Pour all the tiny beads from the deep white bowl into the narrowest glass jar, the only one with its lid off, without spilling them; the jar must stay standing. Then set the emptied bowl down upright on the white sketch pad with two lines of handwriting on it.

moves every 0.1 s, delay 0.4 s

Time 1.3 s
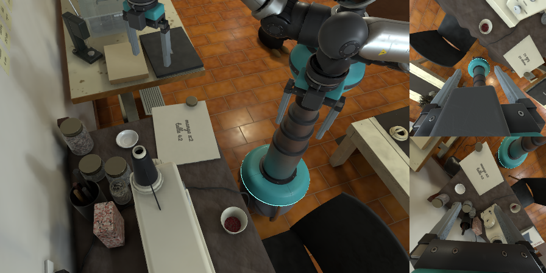C555 R470623396501600500590499456080e502581452 L556628346500600500410500543080e621581356

hold
R500505499500498501500
R500513497500494503500
R500523496501489506500
R499530495501484509500
R500536494501478512500
R501539494501473513500
R501540493501470514500
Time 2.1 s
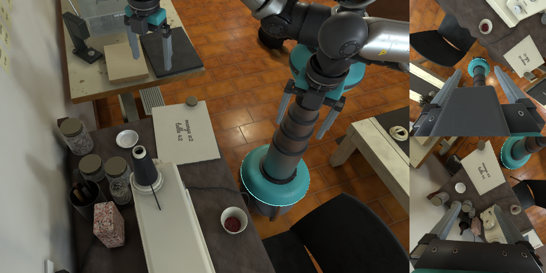C555 R470626395498600500592502462080e501582453 L556628346500600500410500543080e621581356

R502540493501468514500
R503540491501468513500
R503541490500468512500
R504543488500467512500
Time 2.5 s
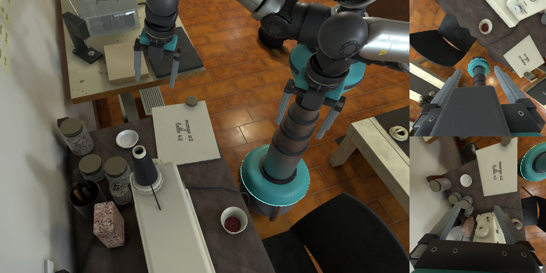C555 R470644392477597497597523501080e497589460 L556628346500600500410500543080e621581356

R505543486500467512500
R506542484499467511500
R507542483497467511500
R509540484495467511500
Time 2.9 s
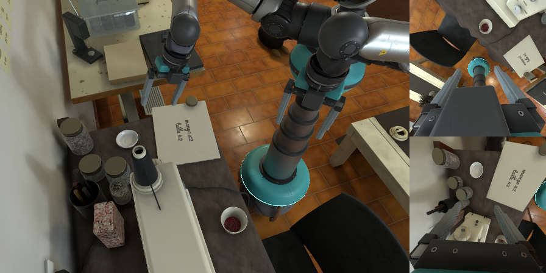C555 R471660388465592485583538540080e495596464 L556628346500600500409500543080e621581356

R511536484493468511500
R513532483491469512500
R516529483490469513500e504546520
R517525484489470514500e504539517
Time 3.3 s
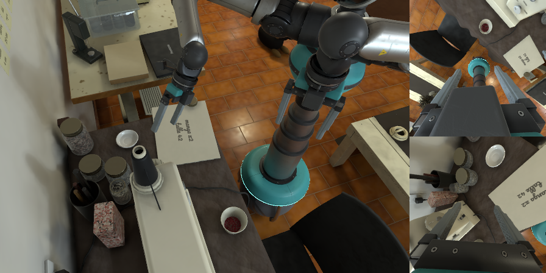C555 R474680381462584462541553574080e491610468 L556628346500600500410500543080e621581356

R518521485488472514500e507532514
R520519485487473515500e509535513
R524518483486473516500
R526516482486474518500
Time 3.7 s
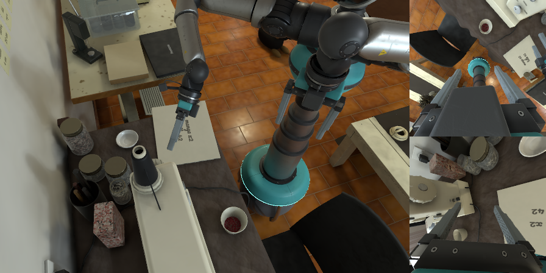C555 R480691375470573438501565576080e491624474 L556628346500600500409500543080e621581356

R528516482486474519500
R529515481487475521500
R530514479487477522500
R532514476488478523500
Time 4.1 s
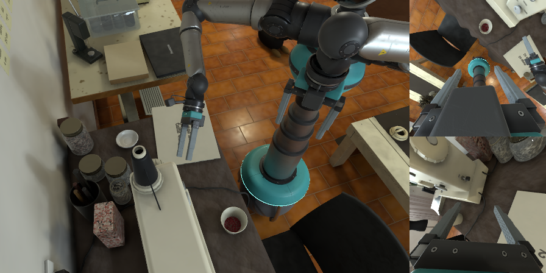C555 R491700367487551415452572550080e497644480 L556628346500600500409500543080e621581356

R533515474489478525500
R532514472490480526500
R532513470491482527500
R529510471492484525500
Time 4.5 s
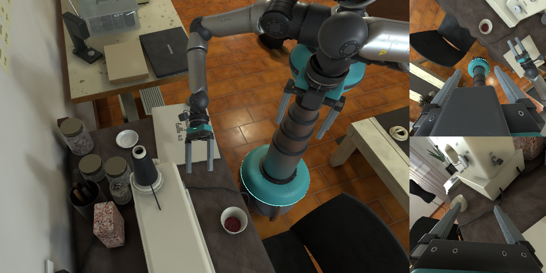C555 R504707357506533406419557514080e503661476 L556628346500600500409500543080e621581356

R523508474494487522500
R516506480496491518500
R511504486498494513500
R506502492499497507500
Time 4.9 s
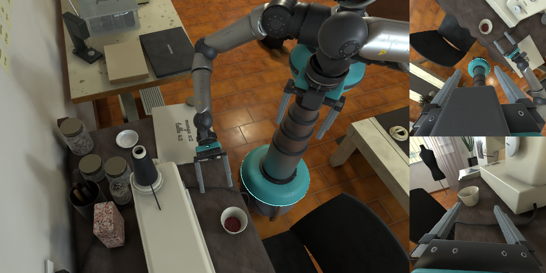C555 R518712345522525406404521484080e506672464 L556628346500600500410500543080e621581356

R503500497500499503500
hold
hold
R499500500
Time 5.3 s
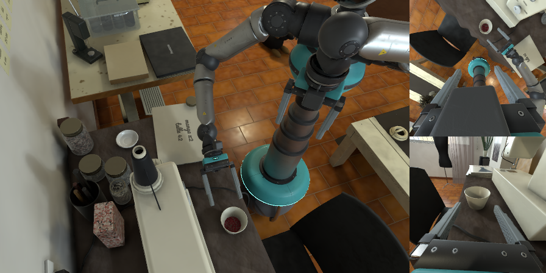C555 R524714338526525407404501473080e507674457 L556628346500600500410500543080e621581356

R500501497
R502502491
R505504485
R506505479
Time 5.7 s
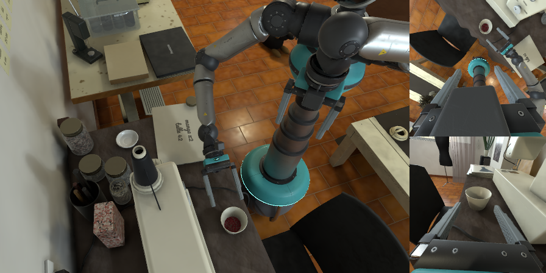C555 R524714338526526407404500473080e506674457 L556628346500600500410500543080e621581356

R506506477
R505506479
R505506483
R504504486
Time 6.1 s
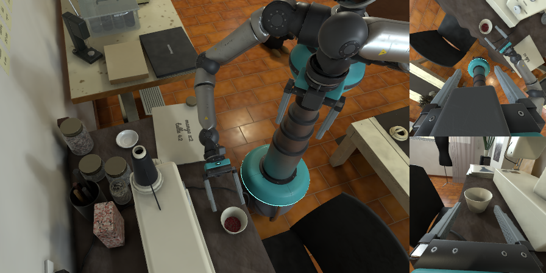C555 R525715333526526407404500473080e507675453 L556628346500600500409500543080e621581356

R503503488
R502503491
R502502493
R502502495
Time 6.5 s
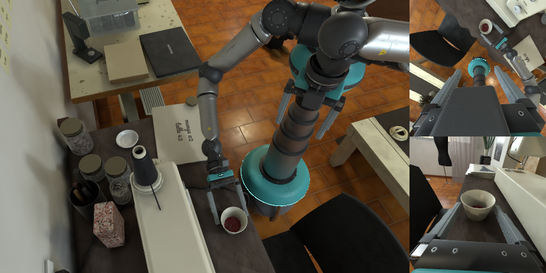C555 R528718324526526407404500473080e510677443 L556628346500600500410500543080e621581356

R501502496
hold
hold
hold
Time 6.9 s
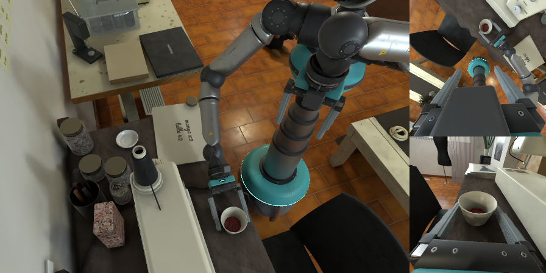C555 R529719321526526407404500473080e512678440 L556628346500600500410500543080e621581356

R500499500500500500479
hold
R500500500
hold
hold
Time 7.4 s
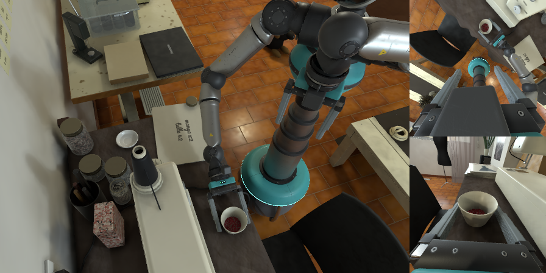C555 R529719320526526407404500473079e512678439 L556628346500600500410500543080e621581356

hold
hold
hold
R499494501
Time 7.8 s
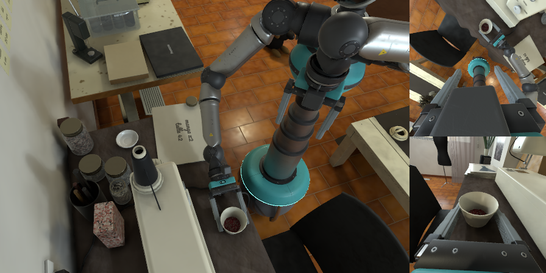C555 R529719320526526407404500473071e512678439 L556628346500600500410500543080e621581356

R497485502
R494474506500498500500
R492469514500495500500
R488467526500491500500
R485469536500487499500
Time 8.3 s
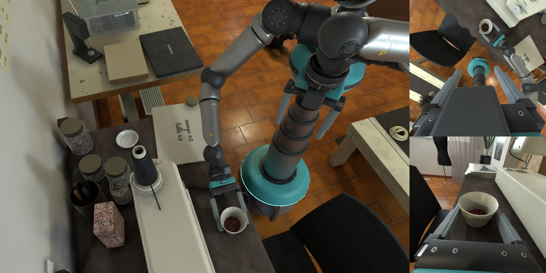C555 R529717321526526407404500473071e510676440 L556628346500600500410500543080e621581356

R481473541500487499500e481471529
R477478541500489499500
R470482537501494497500
R463486534503499496500
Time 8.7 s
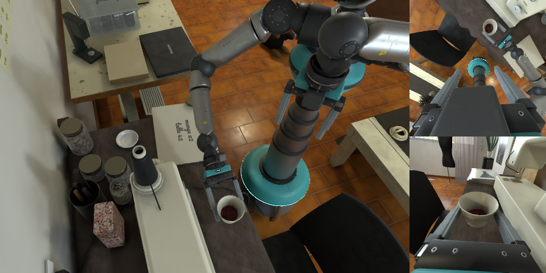C555 R525706327532526409406500467071e501667445 L556628346500600500410500543080e621581356

R457489530504503496500
R454491526504507495500
R451493523504510494500
R450495521504511494500
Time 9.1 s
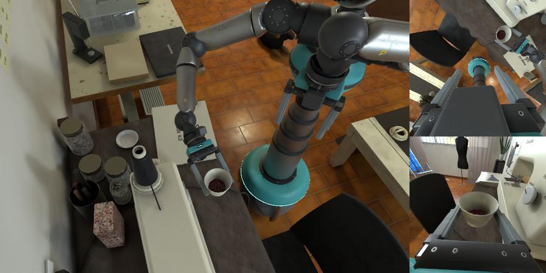C555 R515696343546526415412503453071e495656457 L556628346500600500409500543080e621581356

R449496519504512494500
R448497517504514493500
R448497515504515492500
R450497512504515492500
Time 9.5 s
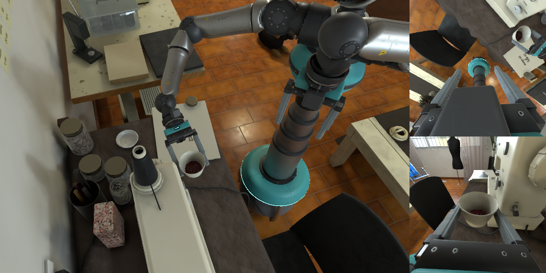C555 R493692356538529412408513464071e493646467 L556628346500600500410500543080e621581356

R454497508504515491500
R458497505503514489500
R465497499503514488500
R473497493503513488500
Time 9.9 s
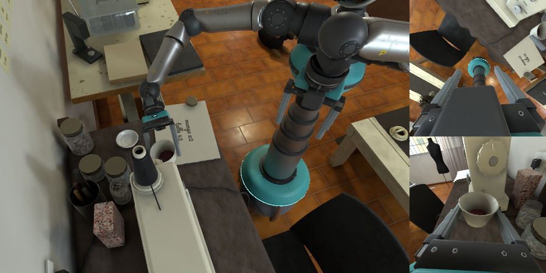C555 R470691364523531408404525484071e492643469 L556628346500600500410500543080e621581356

R483497486503513487500
R490497481502512486500
R496498477501510486500
R498498477501509487500
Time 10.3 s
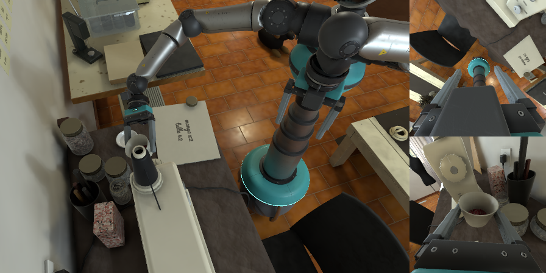C555 R454689365509533406409541505071e492644466 L556628346500600500409500543080e621581356

R499498481501508489500
R500498487500506493500
R500499494
R500500498500501499500
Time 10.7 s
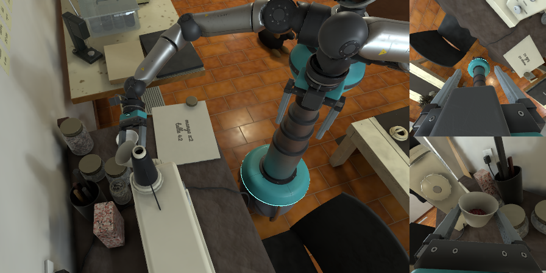C555 R450688358502534406420556519071e491645462 L556628346500600500410500543080e621581356

hold
hold
hold
hold
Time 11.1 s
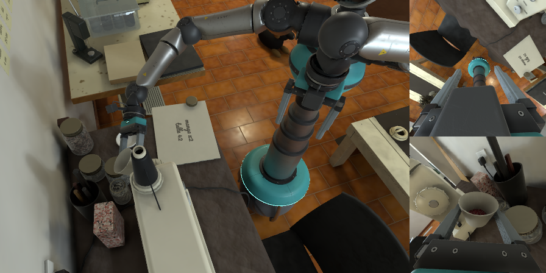C555 R450688352497535406428565526071e491645459 L556628346500600500410500543080e621581356

hold
R501501497500500497500
R501501494500500493500
R501501489500499489500
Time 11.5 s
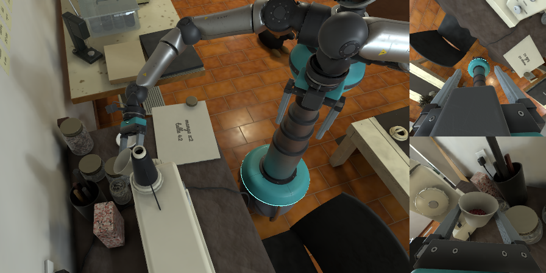C555 R450688351497535406429565526071e491645459 L556628346500600500410500543080e621581356

R501502486500500486500
R502503483500501484500
R501503483499502482500
R499501486499504482500
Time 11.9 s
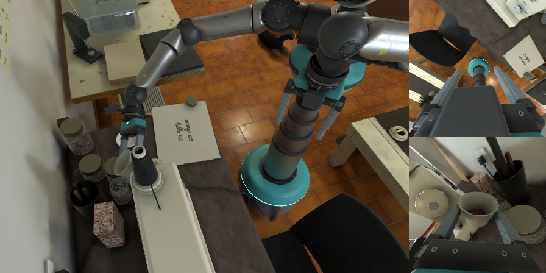C555 R450688350500535406433570526071e491646455 L556628346500600500409500543080e621581356

R498500491499507482500
R497499495498509483500
R496499497498509484500e499499500
R496499497498508486500
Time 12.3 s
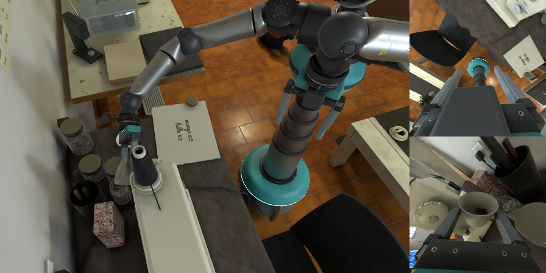C555 R451689343507533406453584526071e492649445 L556628346500600500410500543080e621581356

R496499498498507487500
R497499499497506489500
R497499499497506491500
R498499499498504493500
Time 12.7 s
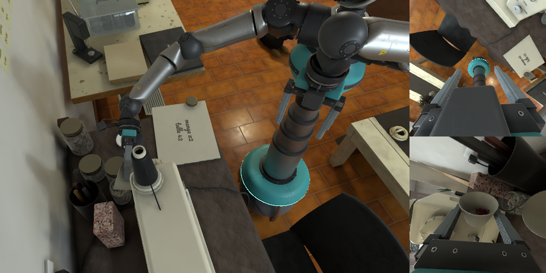C555 R450689340504530405476593528071e492649444 L556628346500600500409500543080e621581356

R498499499499503494500
R498499499499503496500
R499500499499502496500
R498500500499502497500
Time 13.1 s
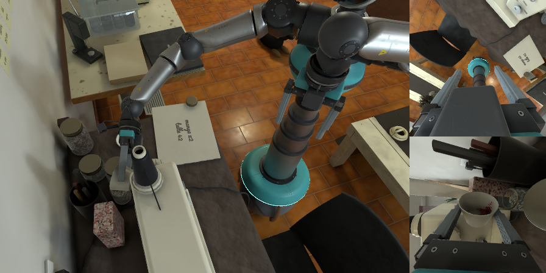C555 R448689340499526403494596526071e492650445 L556628346500600500410500543080e621581356

R498499500499502497500
R499499500499502497500
R498500500499502496500
R498500500498502496500
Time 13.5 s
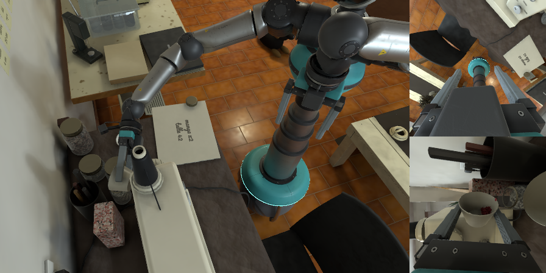C555 R447688339497524403503597524071e492650445 L556628346500600500410500543080e621581356

R499500500498501497500
R499500501499501497500
R499499500499501496500
R498499500499501496500
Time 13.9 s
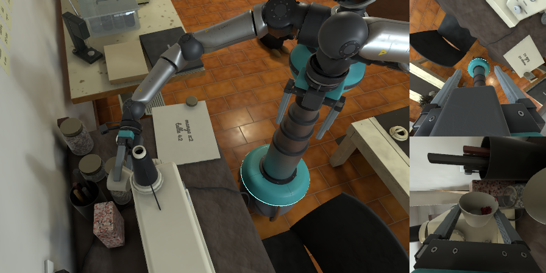C555 R447688339495523403509597522071e492651445 L556628346500600500410500543080e621581356

R499499500499501497500
R499499500498501497500
R498499501498501496500
R498500500499501496500
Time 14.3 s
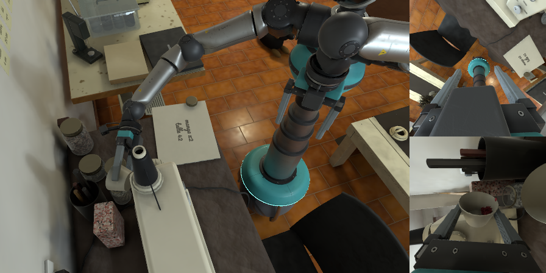C555 R446688340495521402514597521071e493651445 L556628346500600500410500543080e621581356

R499500500499501497500
R499499500498501497500
R499499500498501496500
R498500500499501496500
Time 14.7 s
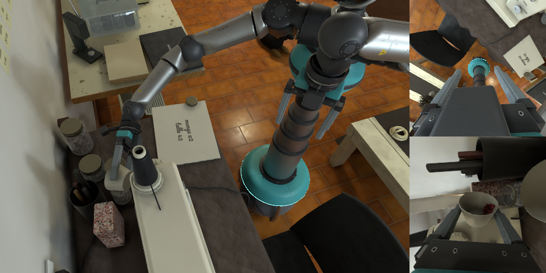C555 R445688340494519402520596518071e493652444 L556628346500600500409500543080e621581356

R498500501499501497500
R499500501499501497500
R499500500498501496500
R498499500498501495500
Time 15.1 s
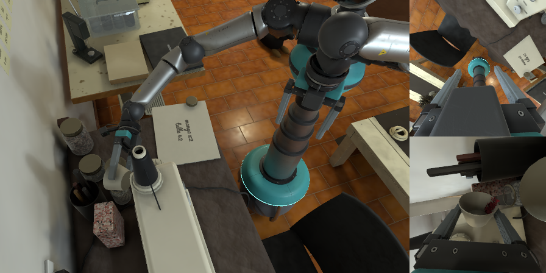C555 R445688340494517402525596515071e493653443 L556628346500600500409500543080e621581356

R497499501498502495500
R497499501497502494500
R497500501497502492500
R496499501496503491500
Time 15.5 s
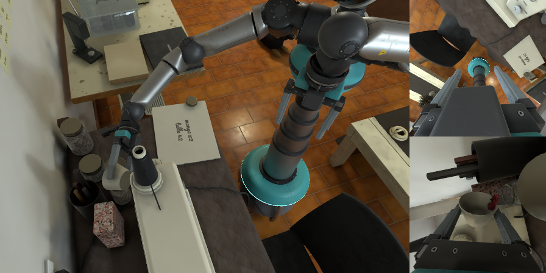C555 R444688340493516401531594513071e493653443 L556628346500600500410500543080e621581356

R495498501495504490500
R495499502495503490500
R496499502495503490500
R497499501496503492500
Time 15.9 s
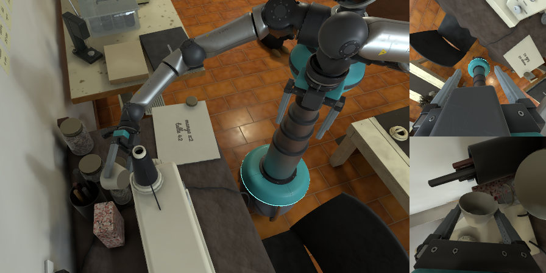C555 R443688340492513401539592509071e494654442 L556628346500600500410500543080e621581356

R498499501497502494500
hold
hold
hold
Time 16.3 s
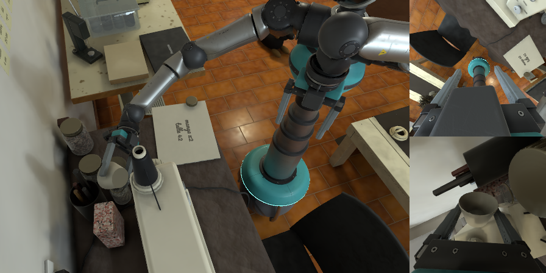C555 R441687341488507401552585500071e495656441 L556628346500600500410500543080e621581356

R501500499501499503500
R503499498503498507500
R506498498506496512500
R507498498508494516500
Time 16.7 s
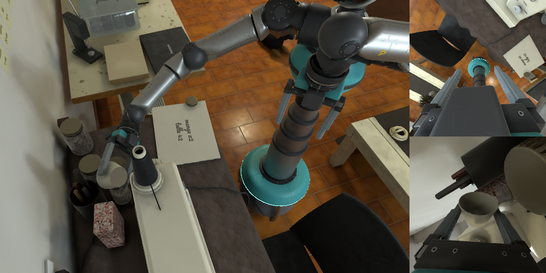C555 R440687341487505401557582497071e495657441 L556628346500600500409500543080e621581356

R509499498509493520500
R510499499509492522500
R510499501509492523500
R509499503508492523500
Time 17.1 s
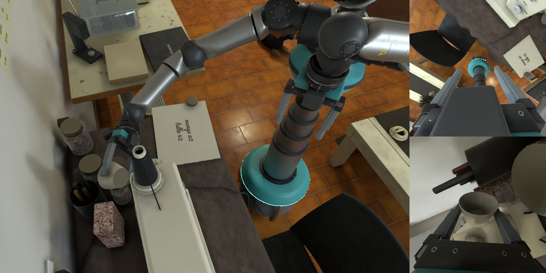C555 R442686340490510401546589504071e494655442 L556628346500600500409500543080e621581356

R509499505508491524500
R507499508507491524500
R506499512506491524500
R506499515505490524500
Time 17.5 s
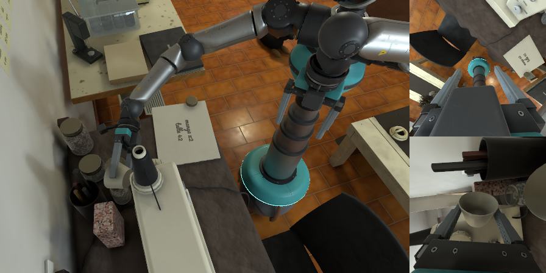C555 R446686340496521402513597520071e492651445 L556628346500600500410500543080e621581356

R505499519503490524500
R503499523502490523500
R501501530502490524500
R500503536501489524500
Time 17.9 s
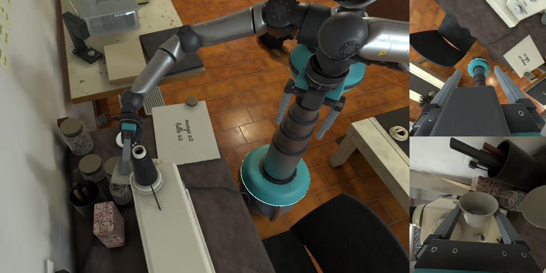C555 R449685344500530405475592529071e491647450 L556628346500600500410500543080e621581356

R498505542500489524500
R496506548499490524500
R496508552498490523500
R498510552497488522500
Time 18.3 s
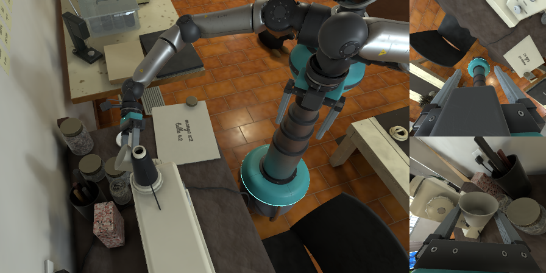C555 R450686356503534406440576526071e490643459 L556628346500600500410500543080e621581356

R506512549496486522500
R515514545495484521500
R526517537495482519500
R536520530494480517500
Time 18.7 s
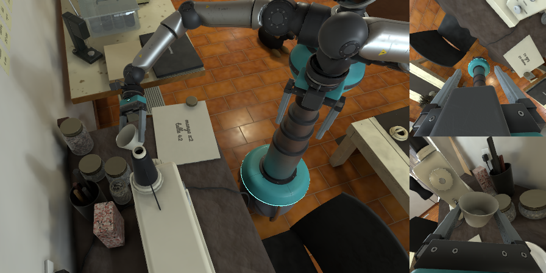C555 R449689377505534406415551514071e492639471 L556628346500600500409500543080e621581356

R545523523493479514500
R550524518493478512500
R549526513494479510500e502515497
R543527511495482508500
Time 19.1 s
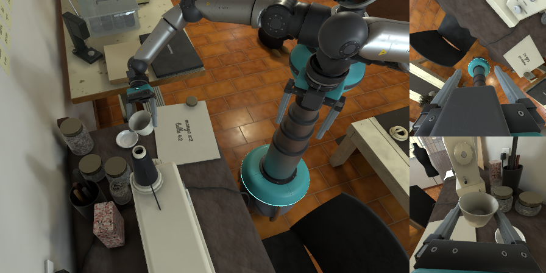C555 R456695395518531407403524489071e493636476 L556628346500600500410500543080e621581356

R530525507496488505500
R519524505498493502500
R510520502499497501500
R505515501
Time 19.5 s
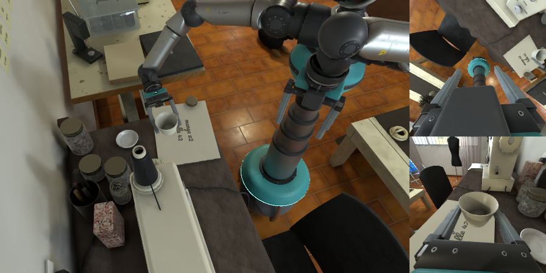C555 R477706402541527413409505459071e494640477 L556628346500600500410500543080e621581356

R503510501
R502507501
R501504500
hold
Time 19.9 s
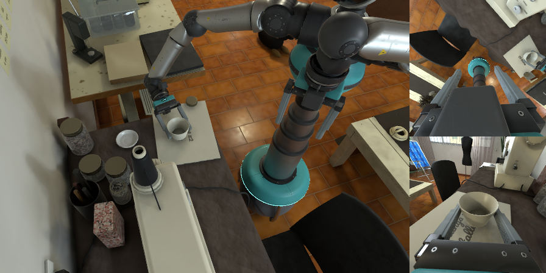C555 R484716404548526416413500451071e496650474 L556628346500600500410500543080e621581356

hold
hold
R499501500
R500502500
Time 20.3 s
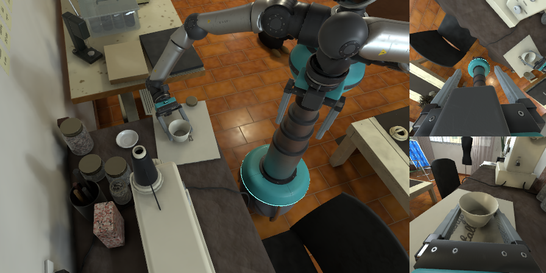C555 R485718404548526416413500451071e497651474 L556628346500600500409500543080e621581356

R500502500
R500500500
hold
hold
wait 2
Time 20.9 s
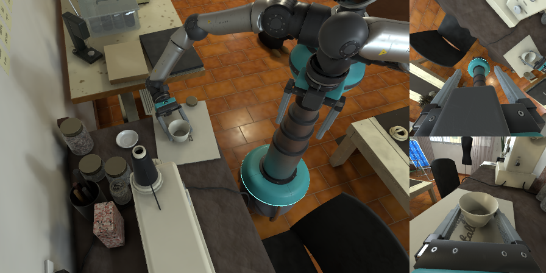C555 R485718404548526416413500451071e497652474 L556628346500600500410500543080e621581356

hold
R500500500500500500510
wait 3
R499499502
R495497508
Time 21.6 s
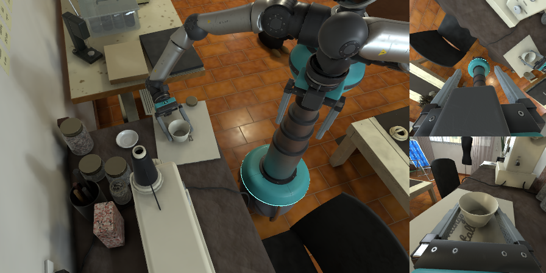C555 R485718404548526416413500451080e497652474 L556628346500600500410500543080e621581356

R490494517
R485487528
R482480533
R484469529
R488463521
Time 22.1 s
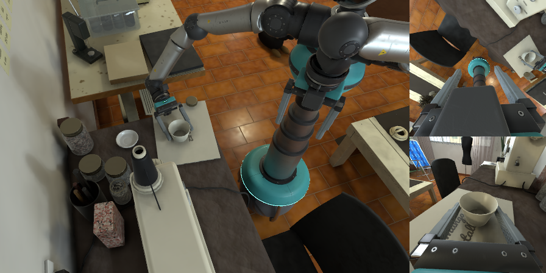C555 R483717406548526416413500451080e497651474 L556628346500600500410500543080e621581356

R493467513
R496478508
R498489504
hold
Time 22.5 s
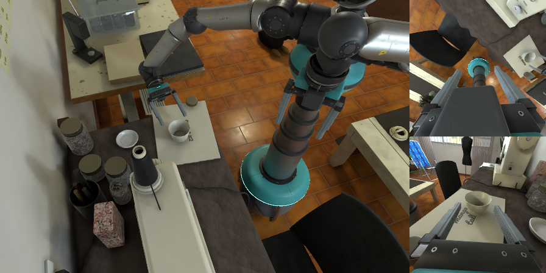C555 R476707419547526416413500451080e495641478 L556628346500600500410500543080e621581356

hold
hold
hold
hold
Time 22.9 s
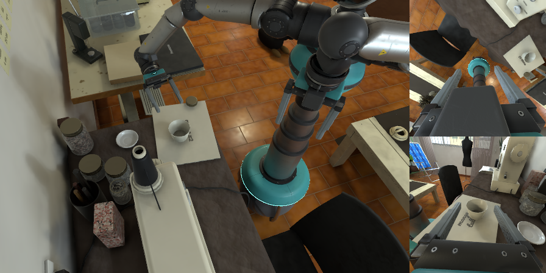C555 R474699422548526416413500451080e494635479 L556628346500600500409500543080e621581356

hold
hold
hold
hold
